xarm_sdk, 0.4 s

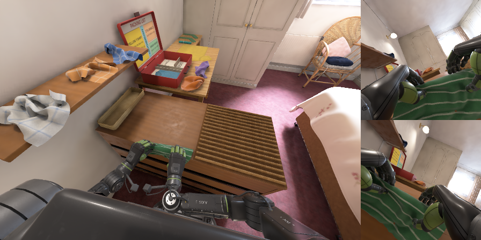R 350 112 713, 70 24 -68, 71 -7 70, 51, tips 15 14 124, 21 80 125, 4 80 125, -13 80 121, -27 82 110. L 359 225 729, 74 -39 -55, -58 6 -82, 3, tips 15 -37 125, 21 -59 125, 4 -50 126, -13 -52 122, -28 -52 109. Base. Head 12 50. Camera 94 18 1308, 63 13 -77, 21 -98 0
right.set_servo_cartesian([350.2, 111.9, 712.6, 134.0, -12.7, 97.0])
right.set_gripper_position(449)
right.move_thumb(14.8, 14.0, 124.5)
right.move_index(20.9, 79.6, 125.1)
right.move_middle(3.7, 79.9, 125.4)
right.move_ring(-12.6, 80.3, 121.5)
right.move_little(-27.3, 82.2, 109.5)
left.set_servo_cartesian([359.5, 224.6, 729.3, -124.0, -10.4, -110.6])
left.set_gripper_position(25)
left.move_thumb(15.0, -36.6, 124.5)
left.move_index(20.6, -58.8, 125.4)
left.move_middle(4.3, -50.1, 125.6)
left.move_ring(-12.7, -52.1, 121.7)
left.move_little(-27.9, -52.1, 109.1)
base.move(0.0, 0.0, 0.0)
head.move(11.9, 50.0)

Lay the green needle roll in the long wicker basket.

right.set_servo_cartesian([352.5, 113.0, 715.1, 144.8, -14.6, 94.5])
right.set_gripper_position(429)
right.move_thumb(14.7, 15.1, 124.5)
right.move_index(20.9, 79.4, 125.1)
right.move_middle(3.7, 78.7, 125.4)
right.move_ring(-12.6, 74.4, 121.5)
right.move_little(-27.3, 76.4, 109.5)
left.set_servo_cartesian([359.6, 224.7, 729.0, -124.1, -10.4, -110.6])
left.set_gripper_position(0)
left.move_thumb(18.3, -63.5, 113.3)
left.move_index(20.6, -45.4, 120.3)
left.move_middle(4.3, -44.4, 122.0)
left.move_ring(-12.6, -50.1, 121.5)
left.move_little(-27.0, -50.5, 109.3)
head.move(11.8, 50.0)
